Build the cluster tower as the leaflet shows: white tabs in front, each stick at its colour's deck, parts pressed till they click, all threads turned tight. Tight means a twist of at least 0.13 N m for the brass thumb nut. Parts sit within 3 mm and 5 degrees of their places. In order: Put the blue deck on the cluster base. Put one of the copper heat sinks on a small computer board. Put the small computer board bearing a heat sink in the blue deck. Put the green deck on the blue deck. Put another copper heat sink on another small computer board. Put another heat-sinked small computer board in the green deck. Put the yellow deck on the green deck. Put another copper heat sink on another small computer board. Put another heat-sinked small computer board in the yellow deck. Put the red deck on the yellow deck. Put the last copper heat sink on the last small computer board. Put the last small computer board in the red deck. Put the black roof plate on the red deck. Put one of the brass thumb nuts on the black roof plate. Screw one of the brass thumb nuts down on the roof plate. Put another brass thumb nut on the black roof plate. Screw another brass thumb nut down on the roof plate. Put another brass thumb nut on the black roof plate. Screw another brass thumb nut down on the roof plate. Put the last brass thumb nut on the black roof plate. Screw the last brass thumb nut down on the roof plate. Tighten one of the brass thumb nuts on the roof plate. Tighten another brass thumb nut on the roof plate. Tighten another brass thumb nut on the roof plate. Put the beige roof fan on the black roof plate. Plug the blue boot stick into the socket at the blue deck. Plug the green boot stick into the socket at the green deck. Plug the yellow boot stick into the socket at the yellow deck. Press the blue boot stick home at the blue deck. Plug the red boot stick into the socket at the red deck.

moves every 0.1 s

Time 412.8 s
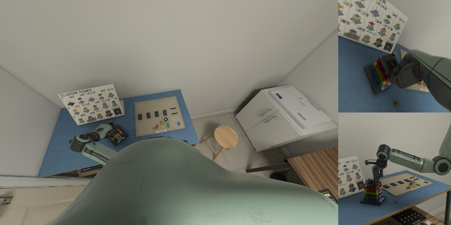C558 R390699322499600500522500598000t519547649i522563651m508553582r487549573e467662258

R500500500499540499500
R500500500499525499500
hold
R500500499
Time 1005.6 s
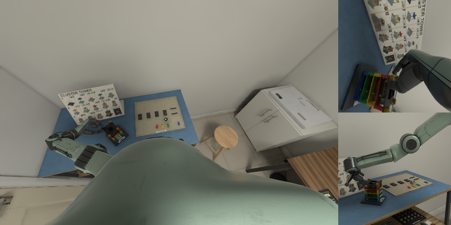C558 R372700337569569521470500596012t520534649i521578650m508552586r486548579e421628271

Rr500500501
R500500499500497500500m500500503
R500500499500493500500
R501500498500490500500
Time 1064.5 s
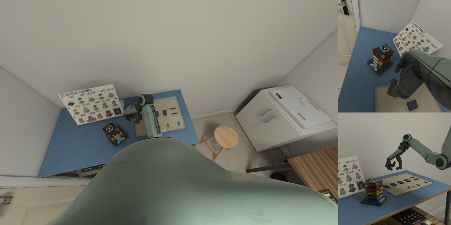C558 R434690346494596474408504539011t522534629i523577631m508552589r487549580e489663275

R525503504499519499500t501503498i501491497m500500498r500500497
R525503504499518499500t500499500i500499500m499500500r500499500
R525504504499518500500t500503501r500500501
R525505504499519500500t500501500i500501500m500500501r500500501
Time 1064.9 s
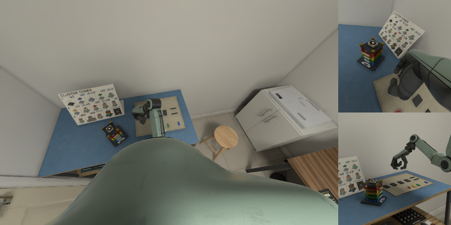C558 R445691348486596475423505564009t522535628i524573630m508552589r487548579e493665267

R525505504500519499500t501506497i501494497m500500497r500501497
R525506504500518499500t500502500i500501500m500500501r500501500
R525507504500518500500r500500501
R524507504500519500500
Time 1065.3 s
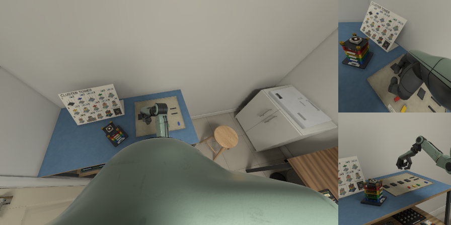C558 R456694350480596479444506583005t523538628i524573630m508552589r487549579e496667258

R524508503501519500500
R524509503501519500500
R523510503501519500500
R523510503501519501500
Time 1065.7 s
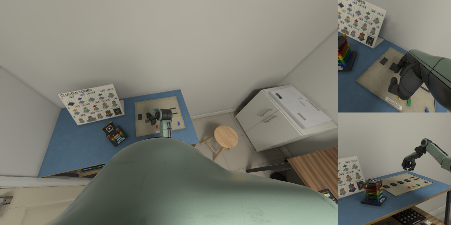C558 R466698352474596487471505596006t522538629i524574630m508552590r487549580e497668249

R523511503501519501500
R523512503502519500500
R522512503502518500500
R522513503502518501500
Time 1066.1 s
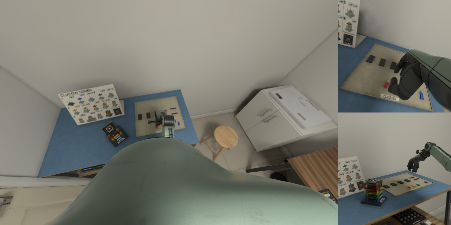C558 R476703354470595497499503600006t522538629i524574630m508552590r487549580e497668241

R522514503502519501500
R522514502502519500500
R522514502502519500500
R521513503503519501500
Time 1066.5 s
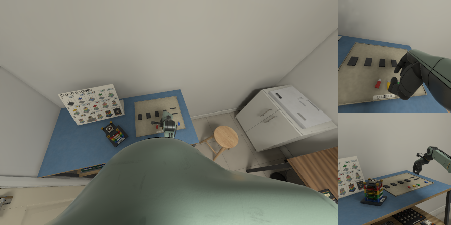C558 R486709355469595508528501596006t522538629i524574630m508552590r487549580e497667235

R521513503503519501500
R521514503502519500500
R521514503502519500500
R521514503502519501500
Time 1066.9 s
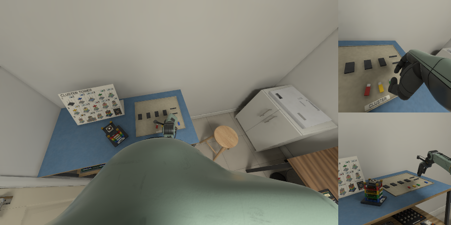C558 R496714357471594521554498584006t522538629i524574630m508552590r487549580e497667232

R521514503502519501500
R521514503502519501500
R521514503502519500500
R520514503502519500500
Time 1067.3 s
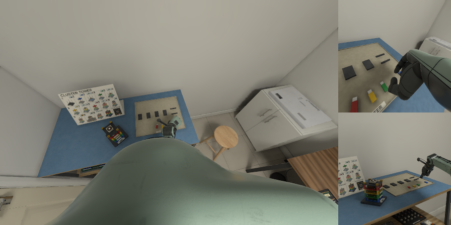C558 R505720359476592531576497565006t522538629i524574630m508552590r487549580e497667232

R520514503502519501500
R520514504501519501500
R521513504501520500500
R521513504502519500500
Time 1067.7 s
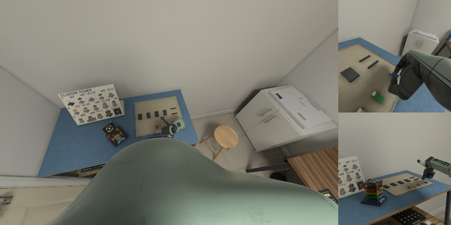C558 R515726361485591539591498540006t522538629i524574630m508552590r487549580e497667237

R519513504502518501500
R517512503501517501500
R511506502501510500500
hold
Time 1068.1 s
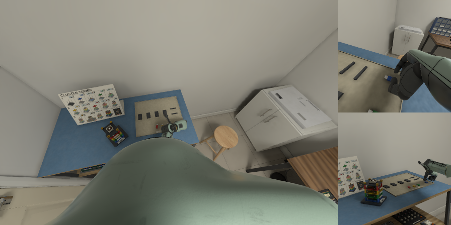C558 R522731362493590544598498519006t522538629i524574630m508552590r487549580e497668242

R500500500
hold
hold
hold
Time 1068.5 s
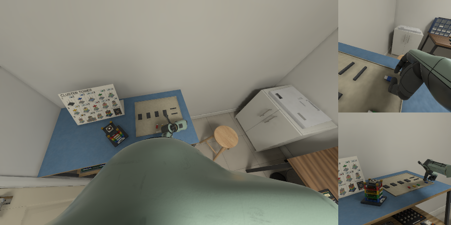C558 R522731362493590544598498519006t522538629i524574630m508552590r487549580e497668243

hold
R500507500499501500500
R500515500
R499515501
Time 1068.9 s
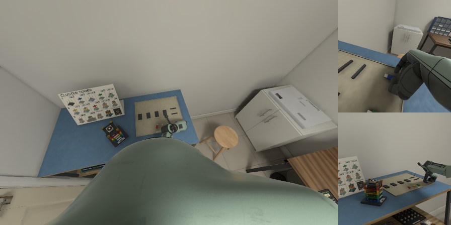C558 R523735362494590543598498518006t522538629i524574630m508552590r487549580e497668244

R499512500
R500510499
R500508499
R500505500
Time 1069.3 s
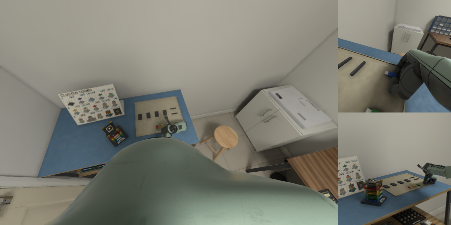C558 R522738363494590543598498518006t523538628i524574630m508552590r487549580e497668245

hold
hold
Rt499501501i500499500
Rt499504501i500496501
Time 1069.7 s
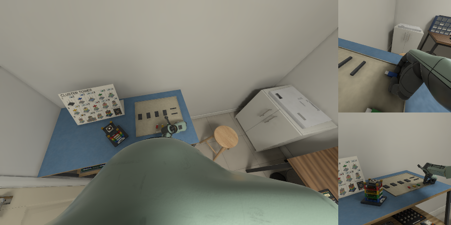C558 R522738363493590543598498518005t523539628i524574630m508552590r487549580e497668245

hold
R501503500t500500501i499500500
Rt500503499i501497498m500500498r500500499
Rt501507497i502492496m500500496r500500496
Rt501511495i502489494
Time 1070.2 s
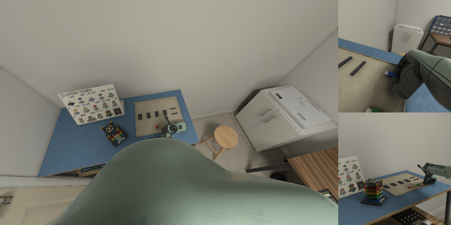C558 R522738363493590543598498518003t523540628i524571630m508552588r487549578e497668245

Rm500500496r500500496
Rt501511496i502490495m500500496r500500497
Rm500500496r500500497
Rm500500496r500501497
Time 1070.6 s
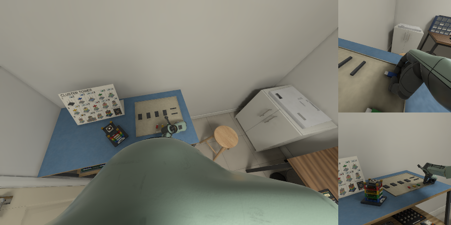C558 R522738363494590543598498518003t523540628i525571630m508552583r487549573e498668246

R501501500t500511496m500500496r500501497
R500496500
R499489500m500500497r500501497
R495479498t501507497i500492496m500501497r500501497
